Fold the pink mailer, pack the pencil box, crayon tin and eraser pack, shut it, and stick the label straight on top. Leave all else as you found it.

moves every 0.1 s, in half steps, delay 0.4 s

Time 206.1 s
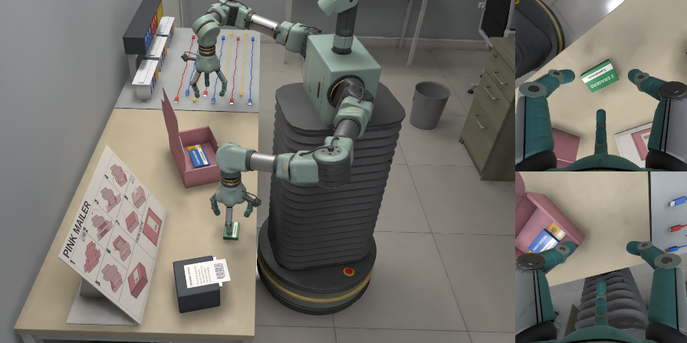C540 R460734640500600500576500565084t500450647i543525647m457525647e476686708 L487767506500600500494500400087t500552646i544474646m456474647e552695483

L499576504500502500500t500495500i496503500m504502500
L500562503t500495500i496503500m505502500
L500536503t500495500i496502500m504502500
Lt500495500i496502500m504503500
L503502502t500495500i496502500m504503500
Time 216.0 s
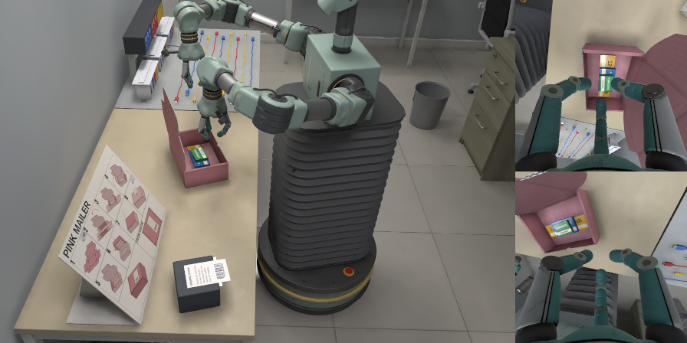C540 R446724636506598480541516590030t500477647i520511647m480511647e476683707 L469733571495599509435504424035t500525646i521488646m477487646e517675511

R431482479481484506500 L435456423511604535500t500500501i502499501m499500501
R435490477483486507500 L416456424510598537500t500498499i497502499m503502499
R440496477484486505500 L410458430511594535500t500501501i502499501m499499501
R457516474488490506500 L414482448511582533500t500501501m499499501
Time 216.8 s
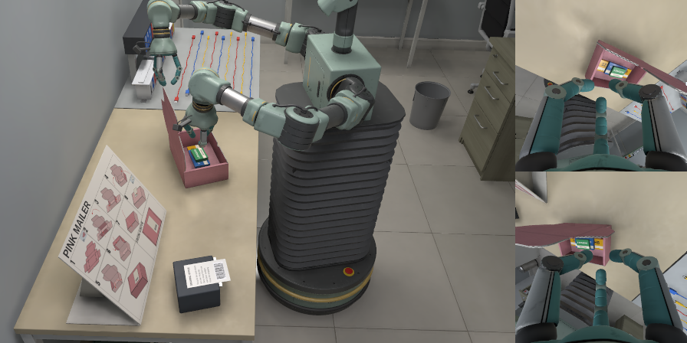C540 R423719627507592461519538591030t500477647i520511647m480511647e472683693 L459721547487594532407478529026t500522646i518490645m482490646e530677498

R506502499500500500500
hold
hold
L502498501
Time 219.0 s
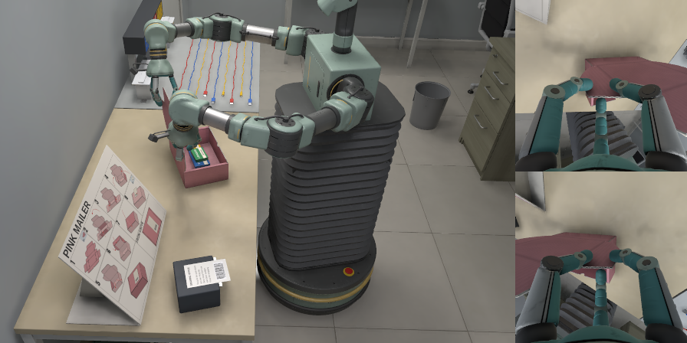C540 R421736618507590458527539588030t500477647i520511647m480511647e470693689 L446736549487591540418467547030t500523647i520489646m480488647e522687502

R526496512498610476500 L529496508505390489500
R535496510499604484500 L534496517502396497500m500502499e532508474
R538496505501604488500i498503500 L535496523498396499500i498497500m500504499e515508486
R543496499501606491500i498504500m501496499 L532496531497394500500i497496500e492504504
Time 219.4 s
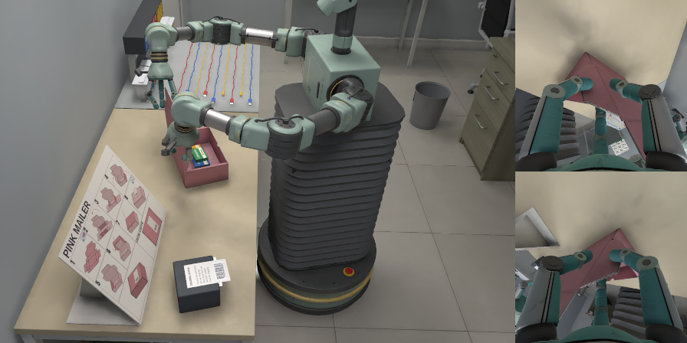C540 R421737617503590457582523553030t500477647i521511647m480512647e470697689 L446737549482591538402486486031t500523647i521490646m480487647e522687502

R544498490504608495500i497505500 L529496538494392501500m500505500
R545498483506606502500m501495499 L523496544492392501500i497495501
R542496476508602506500i497505500 L515496548489398502500i497494501m501505499
R536496471508594506500i497505500m501495498 L507498545488404499500
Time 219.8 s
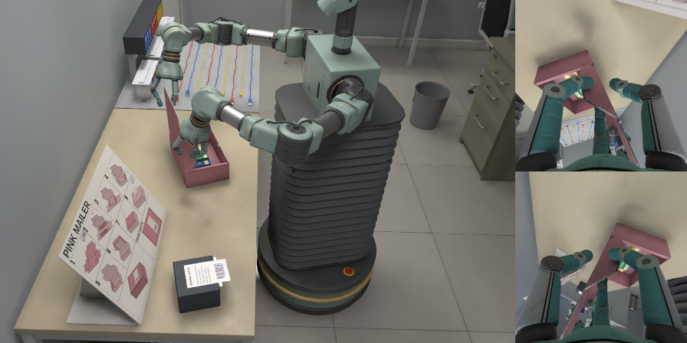C540 R425737619486590460599514498031t500477647i522509647m480514647e471702698 L450737552466591523426489433032t500523647i522491646m480486647e528688497

R528496468506586505500e489456420 L499498542491414499500i498495500m502504499
R521496471506574502500e493448421 L497498535492424497500m502503499
R514496481504550501500m502497499 L497496525496450499500
R506496495504518501500i499503500 L500496510496484499500i500497500
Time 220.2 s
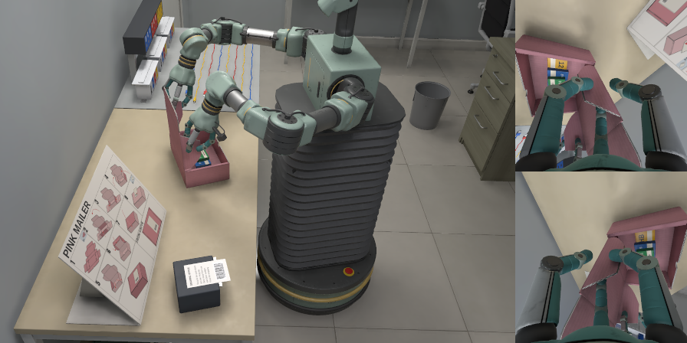C540 R431737617466591477581516444030t500477647i520511647m479512647e471701697 L454737557459591495476484404031t500523647i520489647m479488647e522684503

R498492513502460501500 L505492489498540499500m502501499
R493488527503414502500m502499500 L512488477497586498500
R489482532503394502500i500502500 L514482471496604499500i500498500m502500499
R493478527505400504500 L513478475493600500500i500499500
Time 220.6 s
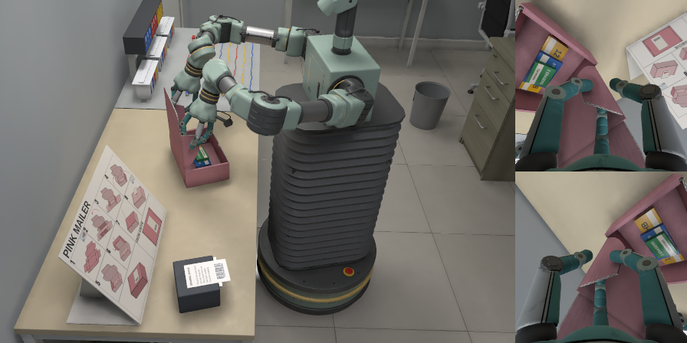C540 R434737613459591495554520418030t500477647i519512647m480510646e470693685 L453737562466591477514480403030t500523647i519488647m479490647e511679516

R494476523505412504500i499500500m501500500 L511476478493588500500m501500500
R494472523506416505500 L509472477493586500500m500499501
R489458532507408507500m499501500 L512458469490592500500i500501500m499499501
R487446538507406510500i500499499m499501500 L516446465489594502500
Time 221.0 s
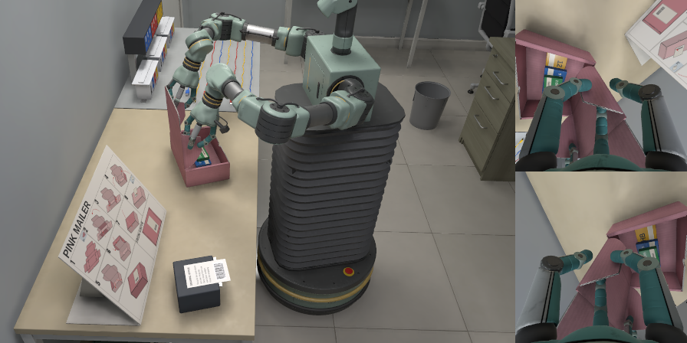C540 R433735616464591481582522448030t500477647i520514647m481510646e471694693 L454735559460591491473478406030t500523647i520486647m481490646e517680509

R490450535504426508500 L515450469490574503500i500502500m499499500
R496468522503454507500i501498500m499501500 L511468481495546504500
R500486510
hold
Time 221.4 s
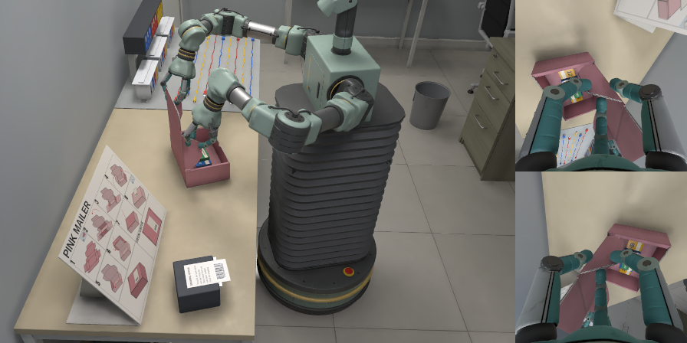C540 R431731619474591468597526495029t500477647i519513647m481510646e473693701 L456731555460591507431474433030t500523647i520487647m481489647e526681500

L502498501
hold
R502498501500500500500
hold
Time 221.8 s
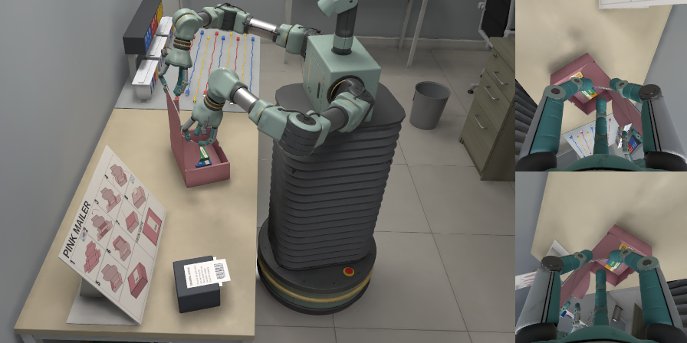C540 R431726623480591464593529521030t500477647i520512647m480511646e474690705 L457725552461591515416471454030t500523647i520488647m480488647e532680496

R502498501
hold
hold
hold
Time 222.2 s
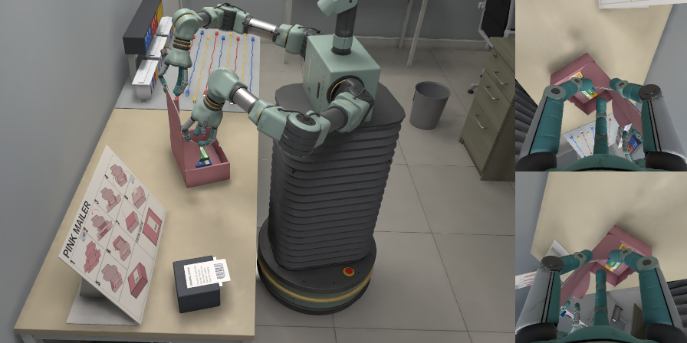C540 R430726623480591464593529521030t500477647i520511647m480511646e474690705 L457725552461591515416471454030t500523647i520488647m480488647e532680496

hold
R503498500
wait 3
R500464520501468508500t500495500i505503500m496503500 L497494490498530513500t500505500i504498500m496498500
R498432533505436516500t500486500i512507500m488507500 L493490483497560525500t500513500i512494500m489494500
R496406526514412528500t500481500i516510500m484510500 L490488473494584535500t500520500i518490500m482490500
R498406496526410536500 L490486470495592541500t500522500i521488500m480488500
R501416454538416547500 L488488469495592541500
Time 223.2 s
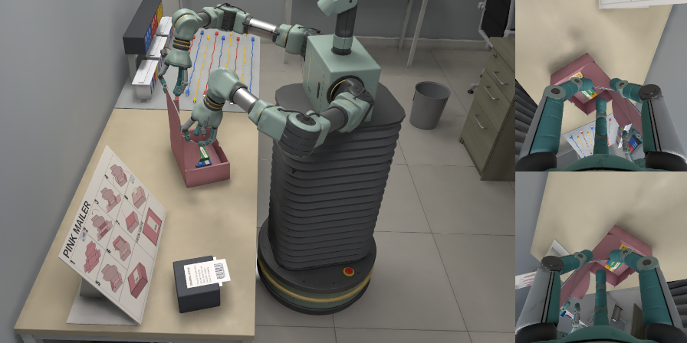C540 R430726623480591464593529521030t500477647i520511647m480511646e474690704 L457726552461591515416471454031t500523647i520488647m480488647e532680496

R502424422547424554500 L486488468497592542500
R503430404551430559500 L484488468495592541500
R505434395551436559500i501500500 L485488469494594543500
R516452383541448549500 L483488473494594543500
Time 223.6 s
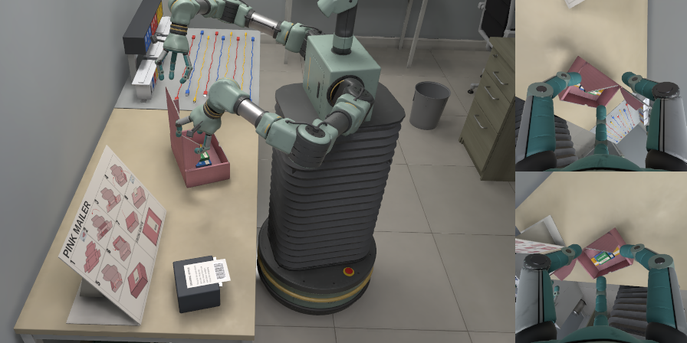C540 R430712626483592463569537562066t500458647i535521647m465521646e476681705 L455724549455584532411454495075t500546647i539478647m461478647e538686491

R526472373529464536500 L484492474495592541500
R535494367515480521500 L488508476496582536500
R536506375 L491528479498568530500
R530508408 L496532485498544520500
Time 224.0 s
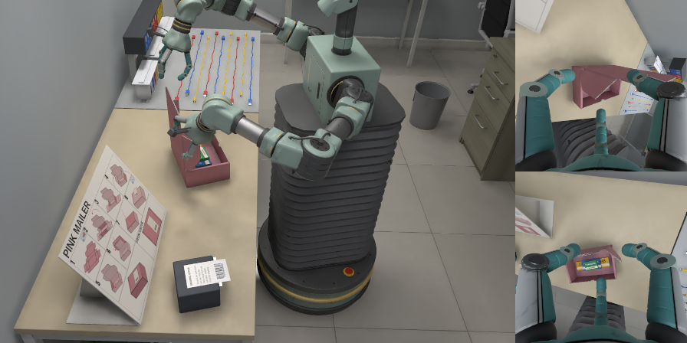C540 R429701610465591480526530592070t500457647i537522647m463522646e477666688 L452722544459575553433436538085t500550647i544475647m456475647e541692488

R519506447 L499522492498524513500
L501508498498510506500
R506498499
hold
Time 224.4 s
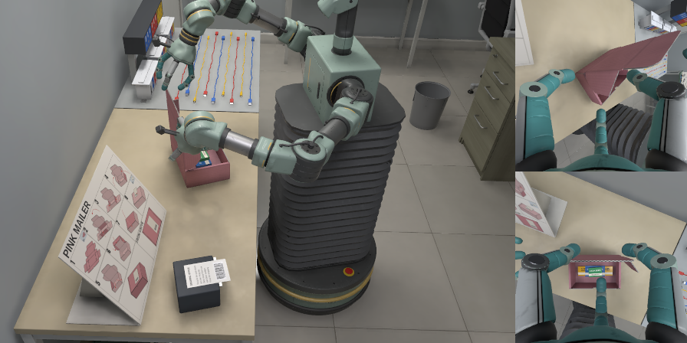C540 R434700589456588484511523597070t500457647i537521647m463522646e480660667 L450724540472569567470427562086t500550647i544474647m456475647e536696490

L503498502
hold
hold
R506498505
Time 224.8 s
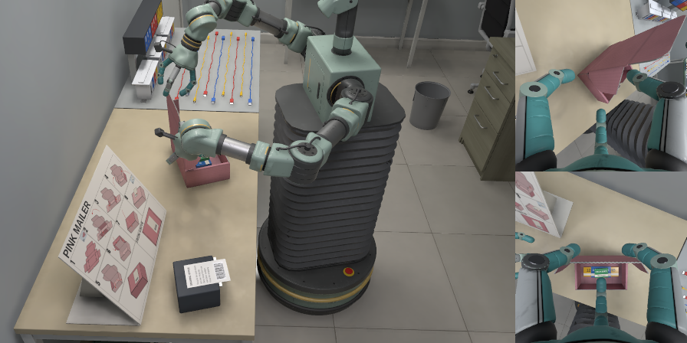C540 R435701584456588483511524597070t500457647i537521647m463522646e481660661 L450726539475568569477427564086t500550647i544474647m456475647e535698491

R510506507 L502496504
R504548505500500500500
R491596499
R481630496497500508500e458590504
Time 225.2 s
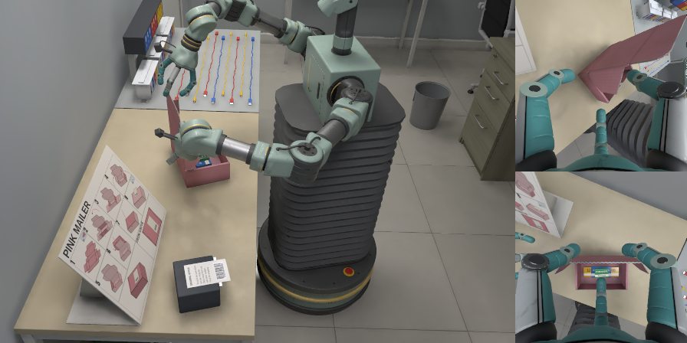C540 R435701584456588483511524597070t500457647i537521647m463522646e481660661 L450727538475568569477427564086t500550647i544474647m456475647e535698491

R477630494493500520500
R490590500486500539500
R505546504480500555500
R520508510475500568500
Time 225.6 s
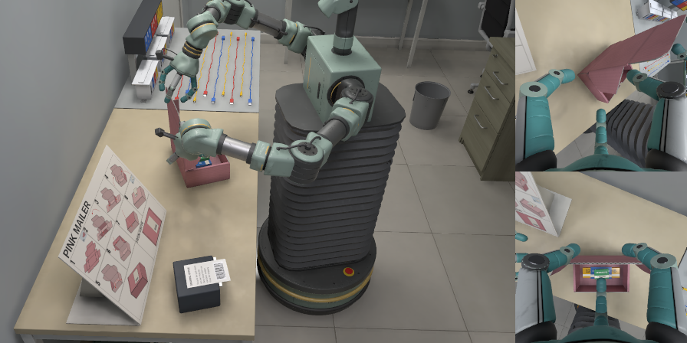C540 R434713584455588483511524597070t500457647i537521647m463522646e477667662 L450726539474568569477427564086t500550647i544474647m456475647e535698491

R530494510472500573500e502486521
R530494507474498563500e521444491
R525500503480498548500e552390449
R512512504489498529500m501498501e566382427
